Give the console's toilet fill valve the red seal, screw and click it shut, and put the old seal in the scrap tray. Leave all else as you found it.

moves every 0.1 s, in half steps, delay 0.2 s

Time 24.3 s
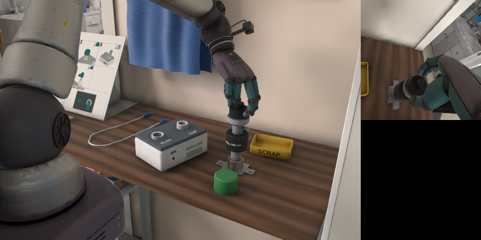C525 R535576446502600500530500405054t515512624i524581625m506581625r490540566l478539559e459492420

R499504497500606504500
R499502497500570504500
hold
hold
hold
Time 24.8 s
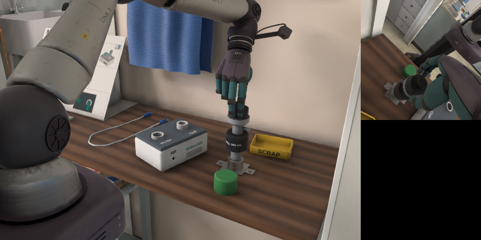C525 R535577446501600499463499407054t515512624i524581625m506581625r490540566l478539559e472502425

R501500498
R501500498502500501500
Rt500511500i500489500m500489500
R501502498t500512500i500488500m500488500
Rt500511500i500488500m500488500
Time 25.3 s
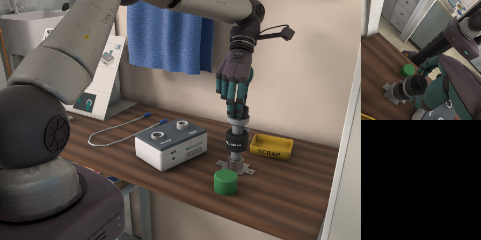C525 R535577446500600500462500408049t515514624i524578625m506579625r490540566l478539559e473502424

R501502498t500504500i499497500m500497499
R500502500500488500500t502521495i498490497m499490496r500500498l501500498
R500502500500464500500t503537488i498483495m499483493r500500497
R500502500500430500500t504542484i498479494m499480492l501500497
R499500497502396501500t504542483i498476493m500477491r500500497
